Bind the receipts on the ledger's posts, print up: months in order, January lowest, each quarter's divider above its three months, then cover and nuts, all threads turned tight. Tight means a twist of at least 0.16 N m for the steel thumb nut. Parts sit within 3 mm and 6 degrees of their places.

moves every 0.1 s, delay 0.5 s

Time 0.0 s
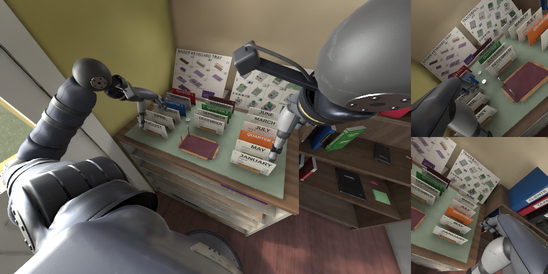C548 R542555302500600500555500584096t515488623i521606624m504606625r487607622l472604602e605511255 L451583354500600500445500416096t515512623i521394624m504394625r487393622l472396602e385581296 E533549

hold
R500498500 L500498500
R500494500e500494500 L500494500e500494500
R500488500e500487500 L500488500e500487499
R500482499e500482500 L500482499e500482499
R500477499e500479500 L500477499e500479502
R500475500e500478499 L500474500e500477503
R500477500e500479499 L500477500e500478502
R500480500e500480500 L500480500e500480501
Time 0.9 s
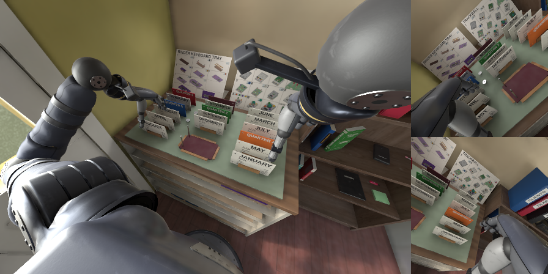C548 R542554302500600500555500584096t515488623i521606624m504606625r487607622l472604602e605512255 L451583354500600500445500416096t515512623i521394624m504394625r487393622l472396602e385582296 E533549

R500480500e500480500 L500481500e500481500
R500481500e500481500 L500481500e500481499
R500481499e500481500 L500481499e500481500
R500482499e500482500 L501481499e500482500
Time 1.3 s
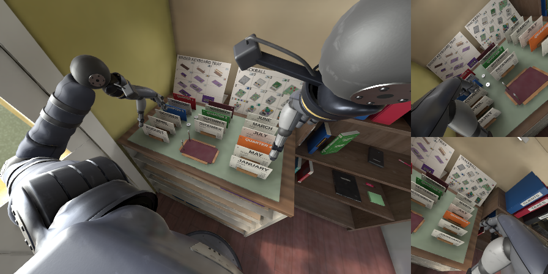C548 R542553302500600500555500584096t515488623i521606624m504606625r487607622l472604602e605512255 L451582354500600500445500416096t515512623i521394624m504394625r487393622l472396602e385581297 E533549

R501481500e500481500 L501481500e500481500
R501480500e500480500 L500480500e500480500
R500480500e500480500 L500480500e500480499
R500480500e500480500 L500480500e500480499
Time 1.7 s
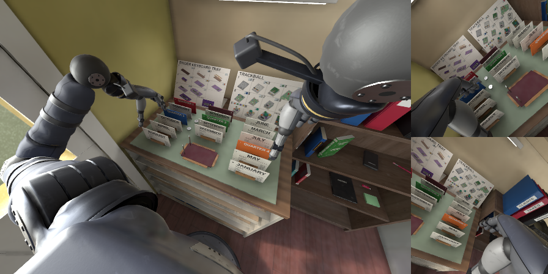C548 R542553302500600500555500584096t515488623i521606624m504606625r487607622l472604602e605512255 L451582354500600500445500416096t515512623i521394624m504394625r487393622l472396602e385581297 E533549

R500481500e500480500 L500481500e500480499
R500480500e500480500 L500480500e500480500
R500480500e500480500 L500480500e500480500
R500483499e500481501 L500482500e500482498
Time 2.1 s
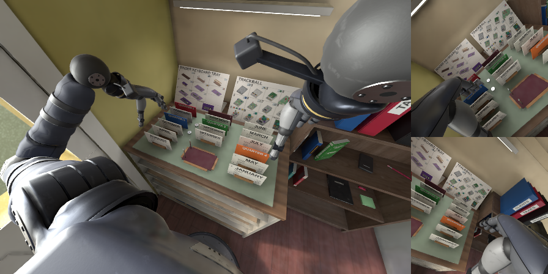C548 R542553302500600500555500584096t515488623i521606624m504606625r487607622l472604602e605512255 L451582354500600500445500416096t515512623i521394624m504394625r487393622l472396602e385581297 E533549

R500488499e501485501 L500488499e500486496
Re501492501 Le500493497
L500499500
hold
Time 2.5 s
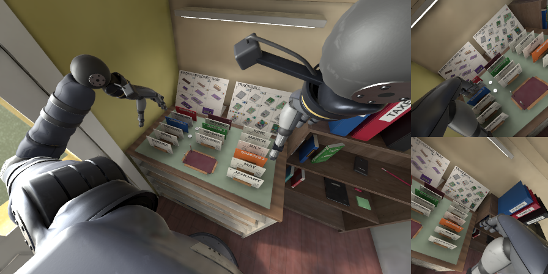C548 R542553302500600500555500584096t515488623i521606624m504606625r487607622l472604602e605512255 L451582354500600500445500416096t515512623i521394624m504394625r487393622l472396602e385581297 E533549

hold
hold
hold
hold
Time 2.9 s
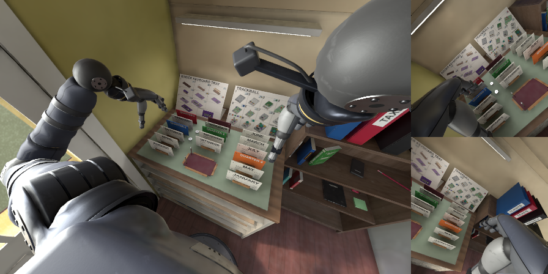C548 R542555302500600500555500584096t515488623i521606624m504606625r487607622l472604602e605512255 L451584354500600500445500416096t515512623i521394624m504394625r487393622l472396602e385581296 E533549

R499500500500499501500
R498501501500497501500e502507503
R496503501500496502500e503511505
R495504501499495503500e503513505
R494504501499493503500e504516506
R492504501500492504500e505520507
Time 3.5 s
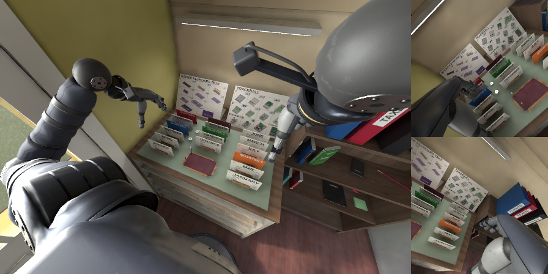C548 R542555302500600500555500584096t515488623i521606624m504606625r487607622l472604602e605511255 L451584354500600500445500416096t515512623i521394624m504394625r487393622l472396602e385581296 E533549

R491505501500491505500e505525508
R492505502500490505500e506529508
R492504502501489506500e506531507
R492504502502489507500e505536507
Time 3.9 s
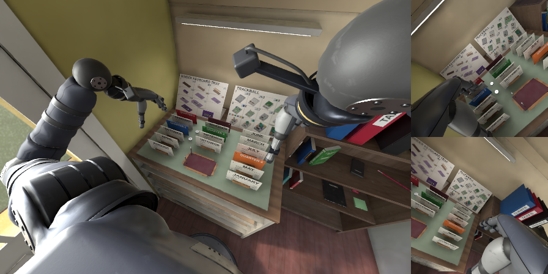C548 R540556302497600499550502587096t515488623i521606624m504606625r487607622l472604602e606516257 L451584354500600500445500416096t515512623i521394624m504394625r487393622l472396602e385581295 E533549

R493504502502489508500e504540506
R495504503503489508500e503542504
R497504504504490508500e503544502
R499504504505491509500e501547499
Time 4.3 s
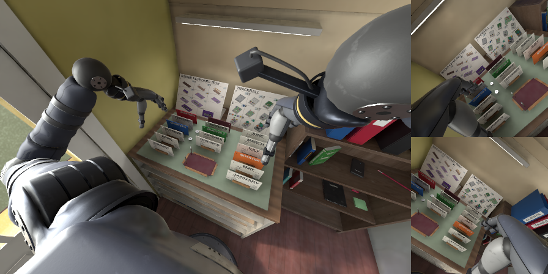C548 R536558303490600498537505593096t515488623i521606624m504606625r487607622l472604602e608526260 L451583354500600500445500416096t515512623i521394624m504394625r487393622l472396602e385581296 E533549

R502504505505492510500e498551497
R505504506506494510500e498551493
R509506506507496509500e495551490
R513507506507497508500e493552487
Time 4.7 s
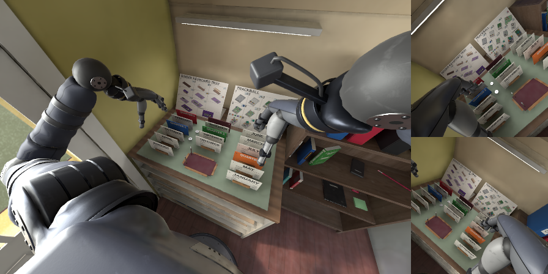C548 R533560304480598499520505598096t515488623i521606624m504606625r487607622l472604602e610543263 L451583354500600500445500416096t515512623i521394624m504394625r487393622l472396602e385581296 E533549

R517510505507499508500e490552483
R522513505506501507500e488552479
R526516505506503506500e486550476
R528520503506505505500e484547473
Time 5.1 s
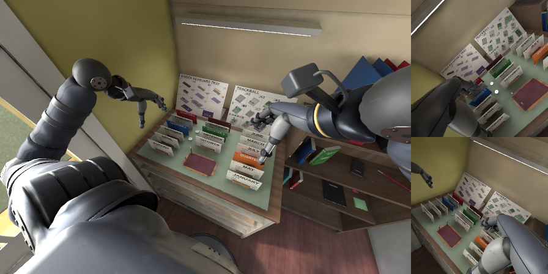C548 R533561307465594503507499600096t515488623i521606624m504606625r487607622l472604602e610565261 L451584354500600500445500416096t515512623i521394624m504394625r487393622l472396602e385581295 E533549

R531524501505507504500e482545469
R534527498503508502500e480541467
R536531494502509500500e479537465
R536534491501510499500e478533463
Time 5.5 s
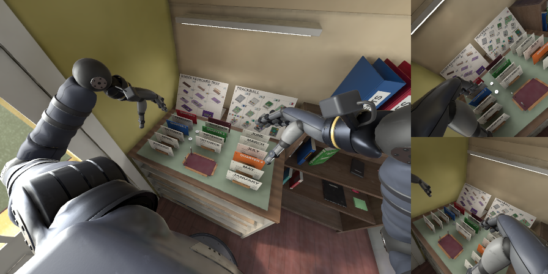C548 R540565310454588512506489599096t515488623i521606624m504606625r487607622l472604602e606588254 L451584354500600500445500416096t515512623i521394624m504394625r487393622l472396602e385581295 E533549

R536536487499510498500e477529462
R535537483497510497500e477524462
R534539480496510496500e477521462
R533539476495510495500e478517462
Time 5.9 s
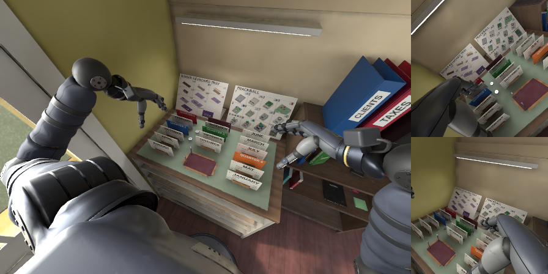C548 R554575311451584523517483597096t515488623i521606624m504606625r487607622l472604602e598608240 L451583354500600500445500416096t515512623i521394624m504394625r487393622l472396602e385581296 E533549

R531538473494509494500e479513463
R528535471493509494500e479510465
R525533470492508494500e480507467
R522531469492507494500e482504469
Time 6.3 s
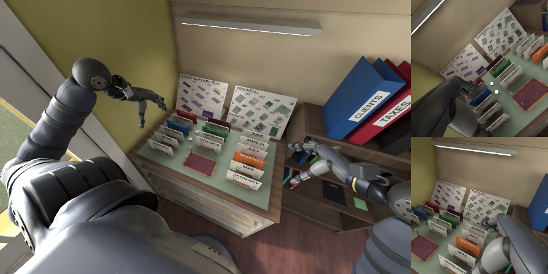C548 R570591305457585530531483594096t515488623i521606624m504606625r487607622l472604602e588621223 L451583354500600500445500416096t515512623i521394624m504394625r487393622l472396602e385581296 E533549

R520528469492506494500e483503471
R517524470492505494500e485501475
R514520472493504495500e487500478
R512517475493503496500e489499481
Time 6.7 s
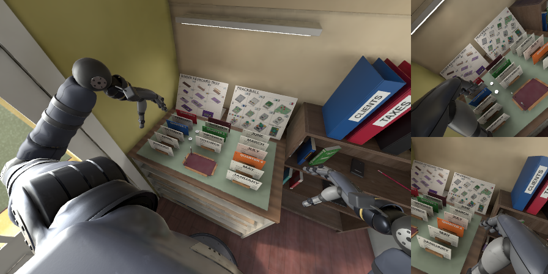C548 R584608293468591528543488590096t515488623i521606624m504606625r487607622l472604602e578627207 L451583354500600500445500416096t515512623i521394624m504394625r487393622l472396602e385581296 E533549

R510514479494503496500e492498484
R507511483495502497500e493498487
R505508487496501498500e495499491
R503504492498501499500
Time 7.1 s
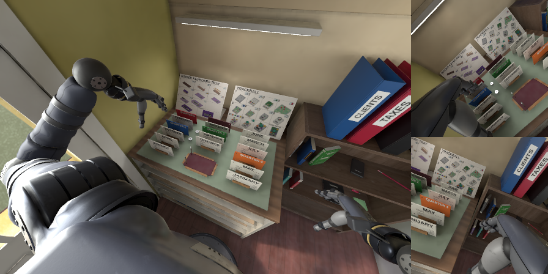C548 R594621279478596519551494586096t515488623i521606624m504606625r487607622l472604602e570629194 L451583354500600500445500416096t515512623i521394624m504394625r487393622l472396602e385581296 E533549

hold
hold
R500500500
hold
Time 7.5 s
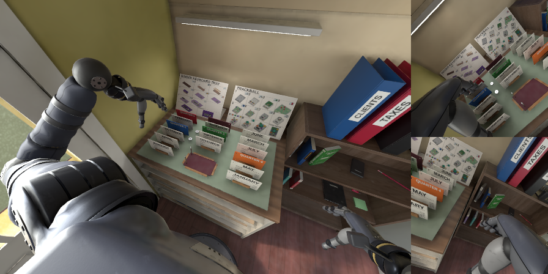C548 R598627269484598511554499584096t515488623i521606624m504606625r487607622l472604602e565628186 L451583354500600500445500416096t515512623i521394624m504394625r487393622l472396602e385581296 E533549

L501502500
L501505501499499500500
L502509501498498500500e503506501
L503513502498497500500e505510501
L505515502498497499500e506511501
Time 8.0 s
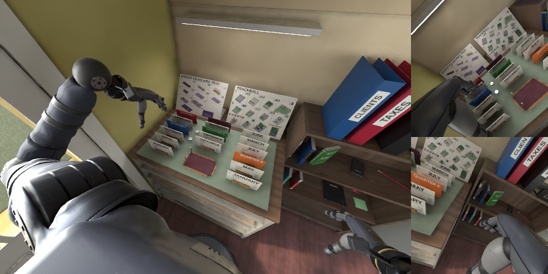C548 R599628267485598510555500584096t515488623i521606624m504606625r487607622l472604602e564628185 L451583354500600500445500416096t515512623i521394624m504394625r487393622l472396602e385581296 E533549

L507518502497496499500e507512501
L509521502497496500500e509514502
L511524502497496500500e510516502
L515526501497496500500e512517504
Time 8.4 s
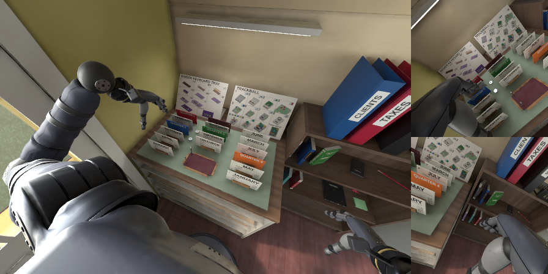C548 R599628267485598510555500584096t515488623i521606624m504606625r487607622l472604602e564628185 L452586354500600498447498415096t515512623i521394624m504394625r487393622l472396602e385582296 E533549

L518527500496496500500e514519505
L522527499497497500500e516519505
L526527497497498499500e517519505
L530526496498498499500e519520506
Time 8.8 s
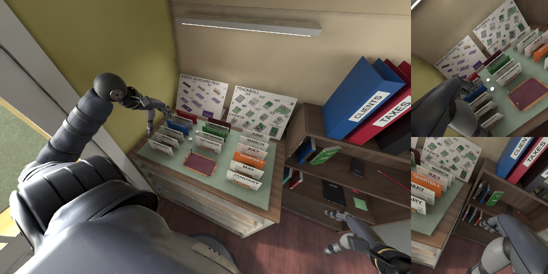C548 R599629267485598510555500584096t515488623i521606624m504606625r487607622l472604602e564628184 L455595355501600494452495412096t515512623i521394624m504394625r487393622l472396602e389588296 E533549

L533525494499499500500e522520508
L536523493e524519509
L539521491e525517510
L542518489501501500500e526516511
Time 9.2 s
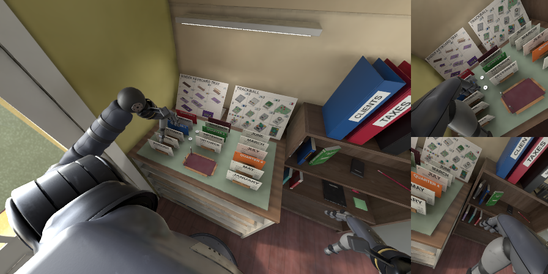C548 R599628267485598510555500584096t515488623i521606624m504606625r487607622l472604602e564628184 L464607355501599488457490410096t515512623i521394624m504394625r487393622l472396602e395596298 E533549

L544514487502502499500e528514511
L544511486503503499500e528512511
L543508484504504499500e528510512
L543505483505504499500e527509512
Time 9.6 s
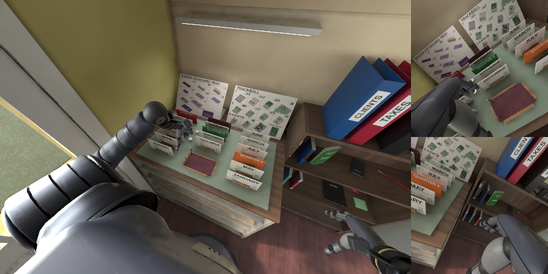C548 R599628267485598510555500584096t515488623i521606624m504606625r487607622l472604602e565628185 L479618352501599487458488410096t515512623i521394624m504394625r487393622l472396602e404604302 E533549

L542503482505505498500e527507512
L539501482506505498500e526505511
L535499482506505498500e525503511
R500500500 L532496482506505498500e523501510
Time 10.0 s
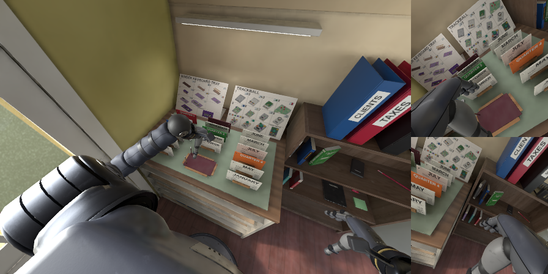C548 R599629267485598510555500584096t515488623i521606624m504606625r487607622l472604602e564628184 L498624346501599490454492411096t515512623i521394624m504394625r487393622l472396602e416610307 E533549

L529496482507505498500e522500509
L526496483506504498500e519499509
L522496485505504498500e517499508
L518496487505504498500e514499506
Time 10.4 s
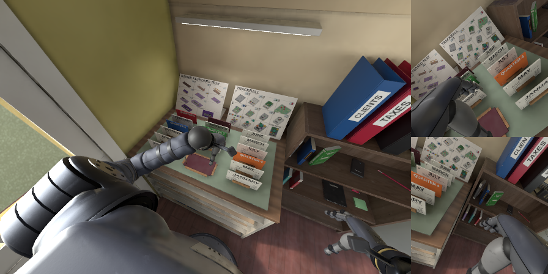C548 R599628267485598510555500584096t515488623i521606624m504606625r487607622l472604602e564628185 L516625339503600499448500414096t515512623i521394624m504394625r487393622l472396602e428613312 E533549

L515496489504503498500e511499505
L511497491503502498500e509499504
L507498494502502499500e506499503
L504499496501501499500e503499502
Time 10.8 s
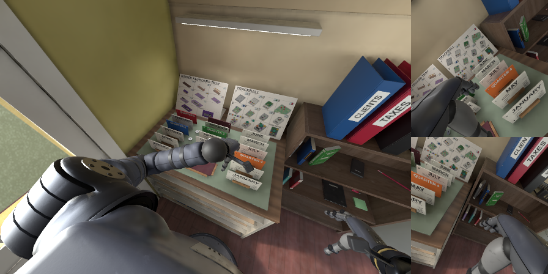C548 R599629267485598510555500584096t515488623i521606624m504606625r487607622l472604602e564628185 L529623332506599508443510419096t515512623i521394624m504394625r487393622l472396602e438614317 E533549

Le501499501
hold
hold
Rt500499500i500501500
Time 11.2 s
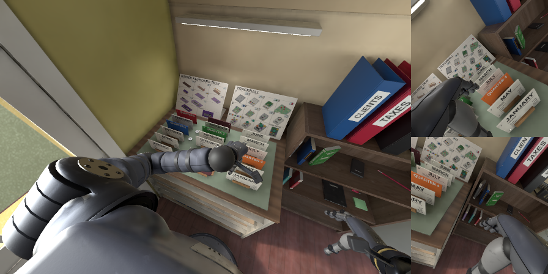C548 R599629267485598510555500584096t515488623i521606624m504606625r487607622l472604602e564628185 L535622327509599514440516422096t515512623i521394624m504394625r487393622l472396602e444613319 E533549

Rt500494498i500507497m500504498r500502499
Rt499486493i500511494m500512493r500508496l500504497
Rt500481488i500519488m500515490r500516490l499511492
Rt501482486i500519486m500515488r500518488l499515488
Rt500489490m500510492r500512491l498515486
Rt500495494i500507492m500509492r500507494
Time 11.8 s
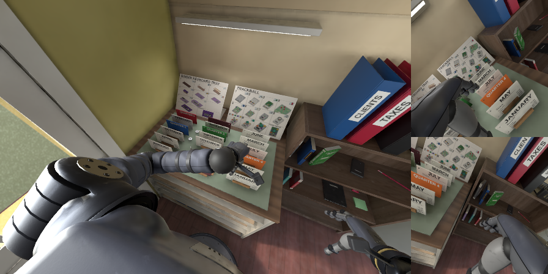C548 R599628267485598510555500584096t515488623i521606624m504606625r487607622l472604602e564628185 L536621327510599514439517422096t515512623i521394624m504394625r487393622l472396602e445613320 E533549

Rm500506496r500505495
Rl499504496
Lt500501500i500499500
Rl499504496 Lt500506498i500493497m500496498r500499499
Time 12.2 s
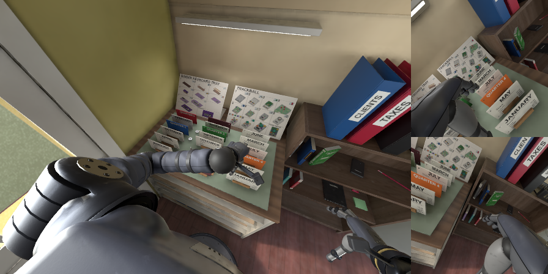C548 R599628267485598510555500584096t515469612i521622615m504621615r487621613l471614596e564628185 L536621327510599514439517422096t515512623i521394624m504394625r487393622l472396602e445613320 E533549

Rl499503496 Lt500514493i500484491m500489494r500492496l500496497
Lt502520487i500479485m500481487r500484490l499489492
Lt502518486i500483487m500481486r500482488l499485488
Rl500501499 Lt499510491i500490490r500488491l498485486
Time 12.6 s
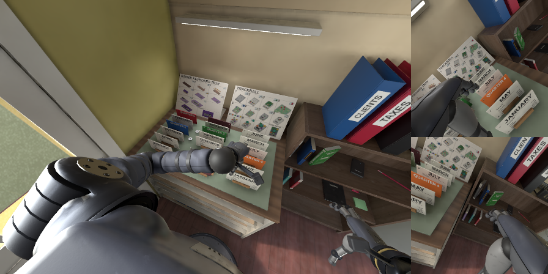C548 R599628267485598510555500584096t515464606i521629607m504630608r487630605l471620589e564628185 L535621327510599514439517422096t515512623i521394624m504394625r487393622l472396602e445613320 E533549

Li500495494m500494494r500493494
Lt499501498r500494495
Lt500501498m500499499r500496496l499497496
Rt500506506i500493507m500492507r500492507l502494507 Lt500494505i500508507m500507507r500509507l501506505
